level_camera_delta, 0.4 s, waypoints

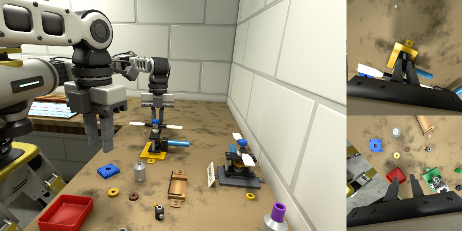R -141 188 356, 0 100 0, 89 0 -46, 29. L -50 272 659, -1 100 -9, 100 2 7, 12. Base. Camera 1210, 1 33 94, 100 -3 0

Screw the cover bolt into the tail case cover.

R500500500 L500501500501391511499
